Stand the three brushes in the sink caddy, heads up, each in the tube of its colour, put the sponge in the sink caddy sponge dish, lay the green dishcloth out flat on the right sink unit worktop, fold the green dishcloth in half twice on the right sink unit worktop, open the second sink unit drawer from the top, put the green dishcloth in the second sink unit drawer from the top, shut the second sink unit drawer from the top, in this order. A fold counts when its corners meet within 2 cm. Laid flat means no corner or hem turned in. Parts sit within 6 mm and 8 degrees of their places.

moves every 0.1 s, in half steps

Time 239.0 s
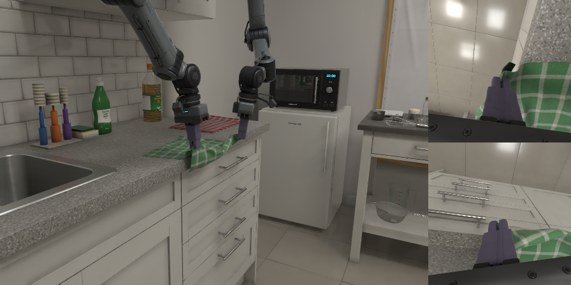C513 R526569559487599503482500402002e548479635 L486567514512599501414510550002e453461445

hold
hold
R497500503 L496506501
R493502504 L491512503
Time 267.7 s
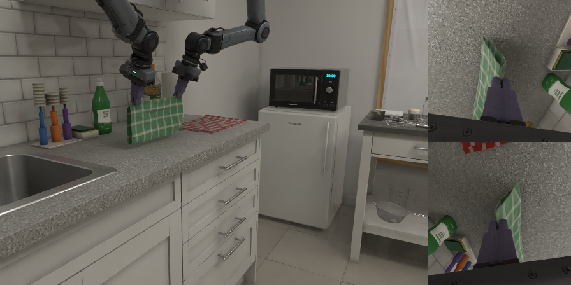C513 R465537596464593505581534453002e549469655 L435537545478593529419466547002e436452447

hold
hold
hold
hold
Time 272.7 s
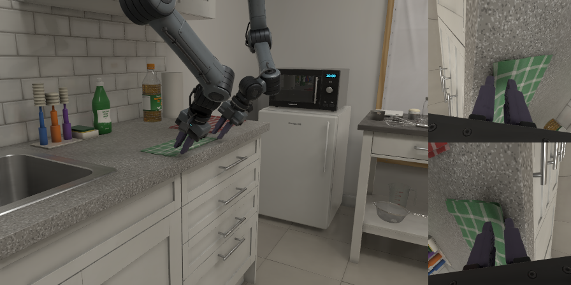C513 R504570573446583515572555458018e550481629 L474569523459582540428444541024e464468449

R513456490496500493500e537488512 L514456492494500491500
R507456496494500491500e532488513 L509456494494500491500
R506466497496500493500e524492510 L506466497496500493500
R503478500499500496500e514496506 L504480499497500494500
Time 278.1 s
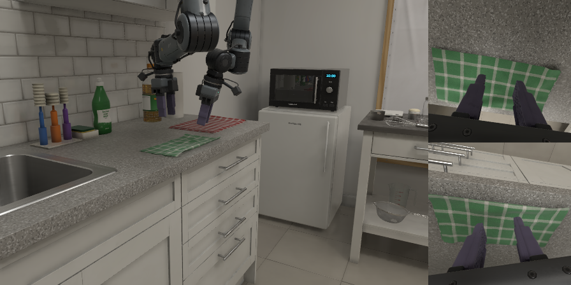C513 R490554550475597507476501403042e527483626 L459550566506600497551500586042e489483484

R487486493497536497500e470498495 L500500500
R489488494499532499500e475498494
R492488497499526499500e480498494
R493490498500520500500e485498496
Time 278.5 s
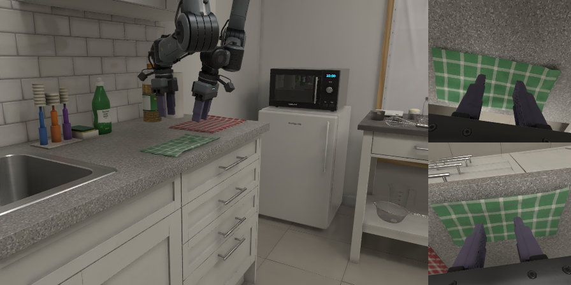C513 R488551549479597511455500411042e521482624 L459550566506600497551500586042e489483484

R496494499500516500500e489498497
R497496500500510500500
hold
hold
hold
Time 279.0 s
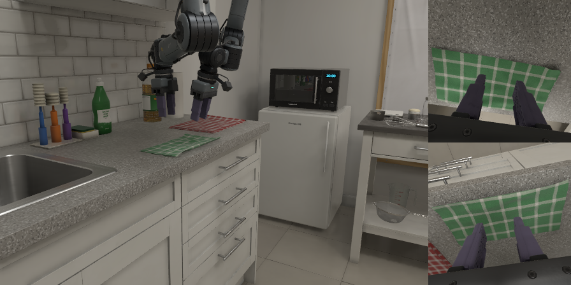C513 R487550549479597512449500414042e519482624 L459550566506600497551500586042e489483484

R499514501 L501512499
R497530503 L506528497499500499500
R496550504500500503500 L513550496497500497500
R493566507501498504500 L516568496
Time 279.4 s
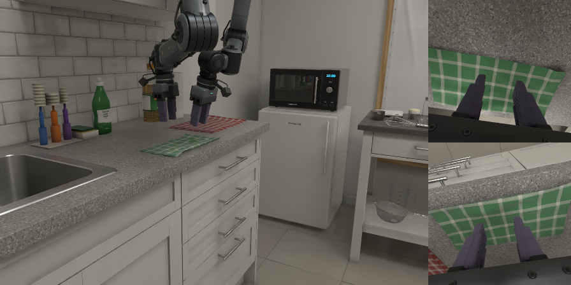C513 R487557550478597513449500414042e525483622 L460556565507600496551500586042e489483485

R493574510501498504500 L516574493499500499500
R493570507 L513572493497498497500e500504514
R494556506500500503500 L509558497e503504517
R499540504 L507540499e497502511
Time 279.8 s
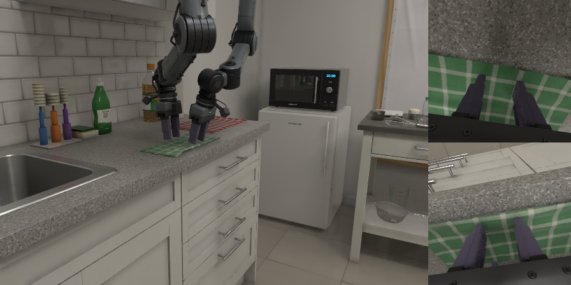C513 R485572551476596514450500413042e532485616 L463572564509599494550501587042e487484488

R497524500 L501524499e496500507
R500514500 L500514500e497500503
Le499500501
hold
R501508501500500500490 L501506496500500500490
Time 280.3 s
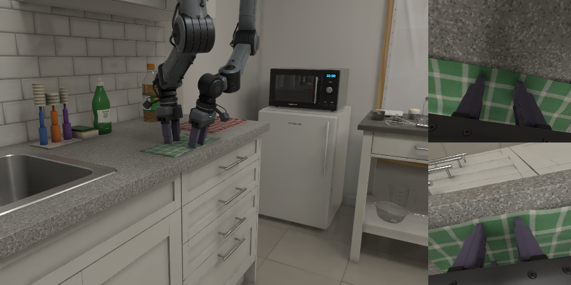C513 R485574551476596513450500413042e533484615 L463575564509599495550500587042e487484489

R501508501500500500490 L501506496500500500490
R501508501500500500490 L500506497499500499490
hold
R500508503501500501490 L503506497499500499490
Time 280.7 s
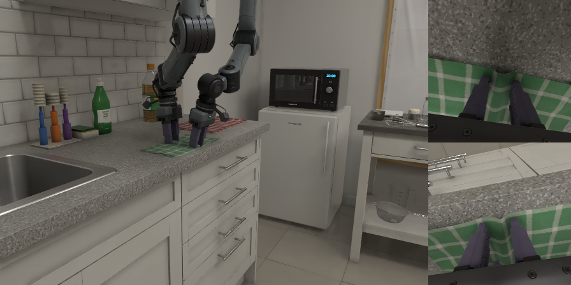C513 R485574551476596513450500414033e533484615 L463575565509599495550500587032e487484489

R501508501501500501490 L503506497500500500490
R501508504500500500490 L501506496500500500490
R501508504500500500490 L501506496499500499490
R501508504500500500493 L503506497499500499490
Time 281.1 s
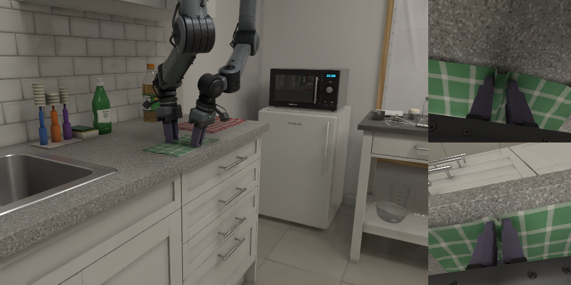C513 R485574551476596513450499414014e533484615 L463575564509599495550500587022e487484489

R501508504500498500493 L503506497499500499490
R503508503500498500495 L503506494499500499493
R501508504503500500495 L501506496499500499494
L503506497500500500495
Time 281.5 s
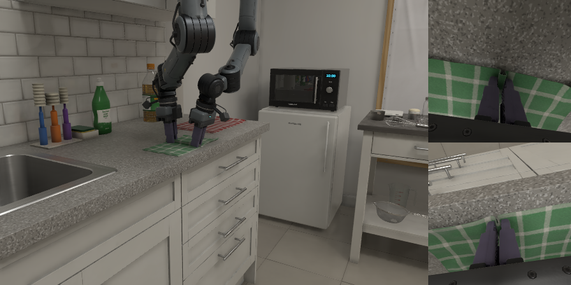C513 R485574551476596513450500413008e533484615 L463575564509599495550500587010e487484489

L503506497500500500495
R503508503500500500500 L503506497499500499495
hold
hold
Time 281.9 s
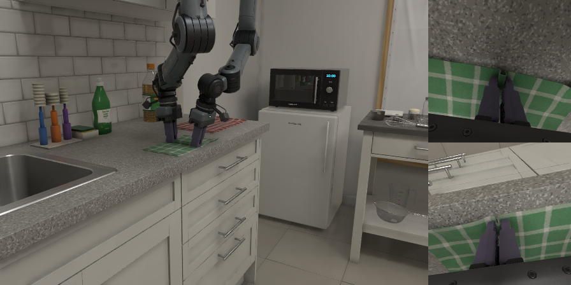C513 R485574551476596513450499413008e533484615 L463575564509599495550500587009e487484489

hold
hold
L501500499500500500500
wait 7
L500500500500500500533
hold
hold
hold
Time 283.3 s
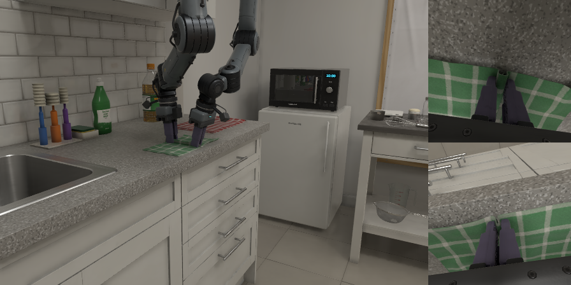C513 R485574551476596513450499413008e533484615 L463574564509599495550500587021e487484489

hold
hold
hold
L503500497
hold
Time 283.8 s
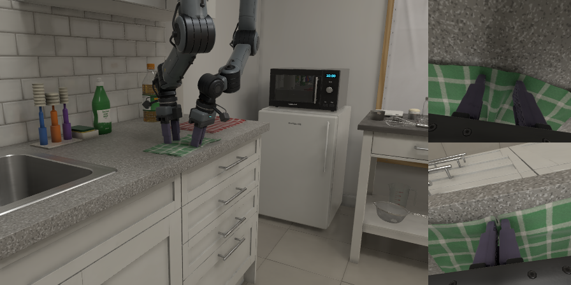C513 R485574551476596513450499413008e533484615 L463574564509599495550500587042e487484489

L504494499499502499500
L504490504
L504500504
L503510503
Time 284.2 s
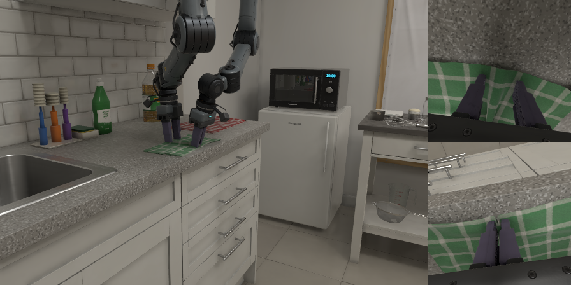C513 R485574551476596513450499413008e533484615 L464574565509599494550500586042e487484489

L501512501
L501508501
hold
L501506499500500500490
L501506499500500500490
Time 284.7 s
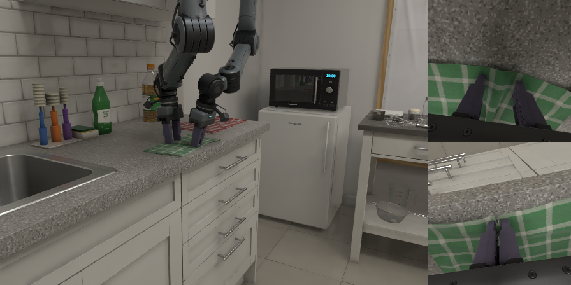C513 R485574551476596513450499413008e533484615 L464575565509599495550500586042e487484490

L501506499500500500490
hold
L500506497499500499490
L500506497499500499490
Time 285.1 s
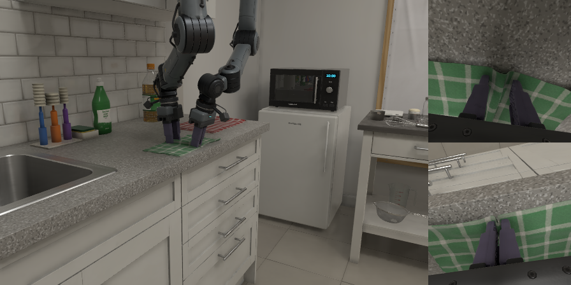C513 R485574551476596513450499413008e533484615 L464575565509599495551500586032e487484490

L501506496500500500490
hold
L500506497500500500490
L500506497499500499490
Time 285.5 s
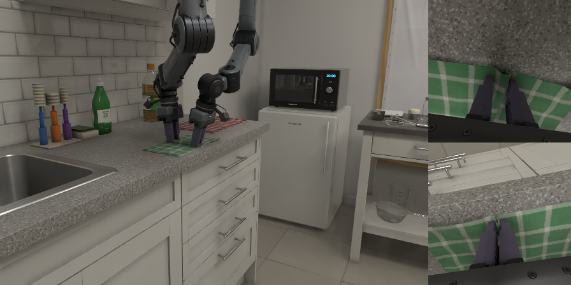C513 R485574551476596513450499413008e533484615 L464575565509599495551500586022e487484490

L500506497499500499490
L500506497499500501490
L503506497499500501493
L503506497499500499494
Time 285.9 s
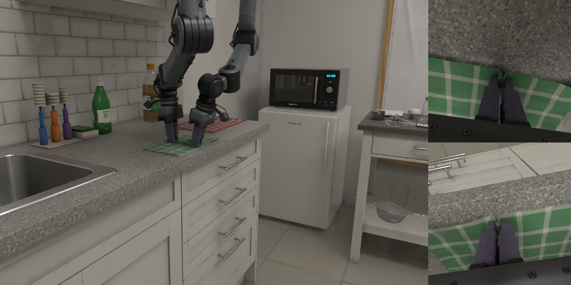C513 R485574551476596513450499413008e533484615 L464575565509599494551500586009e486484490

L503506497499500499495
L503506497500500500495
L503506497500500500495
hold
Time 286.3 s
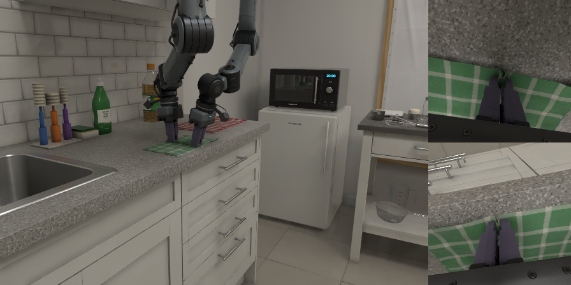C513 R485574551476596513450499413008e533484615 L464575565508599495551500586008e486484489

hold
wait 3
R501498504 L501494496
R501486504 L502482493500500497500
R500476503 L500474494
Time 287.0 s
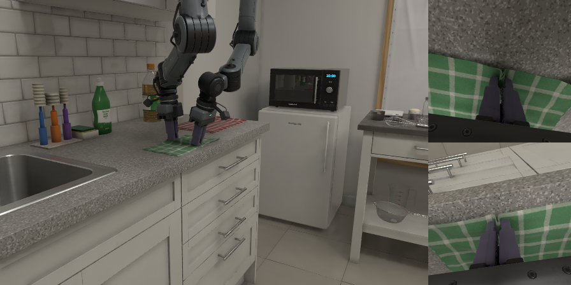C513 R485572552476596513450500413008e533484616 L464572564510599495551500586008e487484488

R501474501 L499474496500498500500
R501484501 L499484499
hold
L500500500
hold
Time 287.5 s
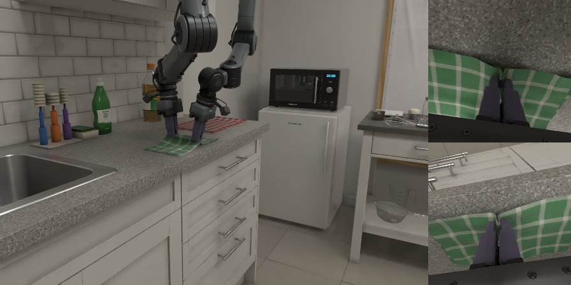C513 R485569552476596513450500413008e532484618 L464569564509599495550500587008e488483487

R500498500 L500498500
R500484500 L500486500
R500468500 L500468500
R499446499503500500500 L499446501
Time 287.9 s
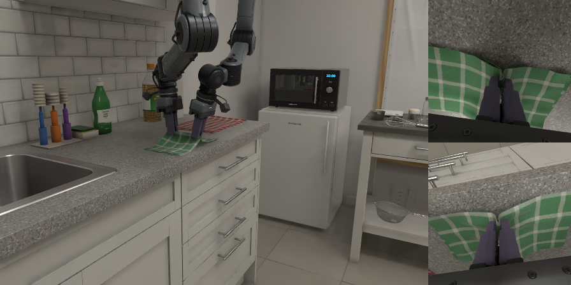C513 R485565552476596513450499413008e530484619 L464565564509599495550500587008e489483486

R499430499 L497432500
R499438499 L496440499
R501460499 L497458500
R501480499 L501480501
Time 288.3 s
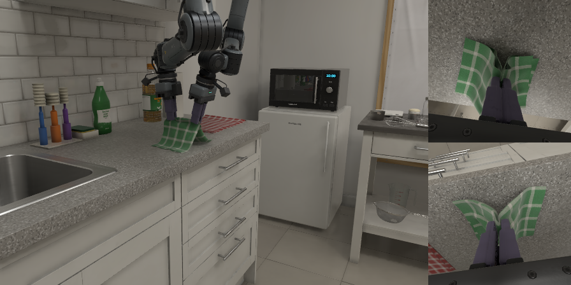C513 R485553552476596514450500413008e519482624 L464553564509599495550500587004e491483484

hold
L499500501500502500490
hold
hold
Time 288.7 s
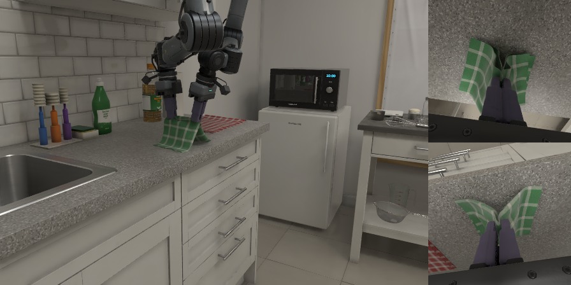C513 R485552552476596515450501413008e518481624 L464552564510599495551500586003e492483484

hold
hold
L500500500
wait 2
R499488504500496500500 L496490501500494500500
R497474508501490499500 L490476501501488501500
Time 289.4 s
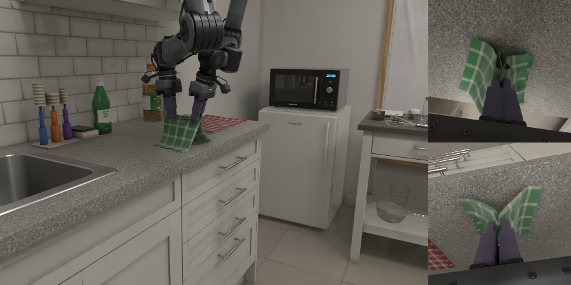C513 R485549553475596514453501412008e515480626 L463549564510599496547499588003e492482484

R493464518503480497500 L483464503503480500500
R490458524503472497500 L477458502503470500500
R488462531503468497500 L479460504504466499500
R487468529504466499500 L479468501504466499500
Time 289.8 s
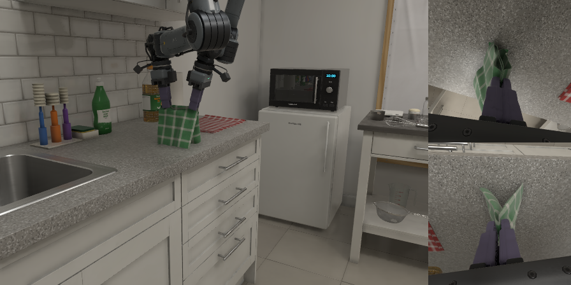C513 R482542558475596511472503404008e513478633 L458542564511599500527497596003e496482485

R487476529504466499500 L480476500504464499500
R484480529504466499500 L479480501504464501500e503500497
R485484531504464499500 L482484501504464501500e501500496
R481486529504464501500 L483486500503464500500e506498497
